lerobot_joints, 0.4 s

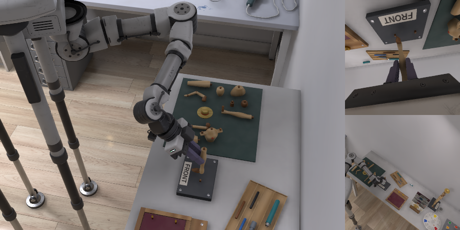R joints -2 97 98 127 132 88 72, 565 -402 124, 61 -31 -73, 39 92 -6, 18. Torso joints 631. Base. Camera 342 -1086 1098, 14 66 -74, 98 -21 -1
{"j1.pos": -2.3, "j2.pos": 96.8, "j3.pos": 97.6, "j4.pos": 127.2, "j5.pos": 132.1, "j6.pos": 87.9, "j7.pos": 72.2, "grip.pos": 17, "t1.pos": 631.1, "forward.pos": 0.0, "left.pos": 0.0, "turn_left.pos": 0.0}

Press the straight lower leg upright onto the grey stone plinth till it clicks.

{"j1.pos": 2.3, "j2.pos": 96.0, "j3.pos": 99.9, "j4.pos": 126.5, "j5.pos": 133.5, "j6.pos": 91.5, "j7.pos": 71.9, "grip.pos": 0, "t1.pos": 632.3, "forward.pos": -0.1, "left.pos": 0.0, "turn_left.pos": 0.0}
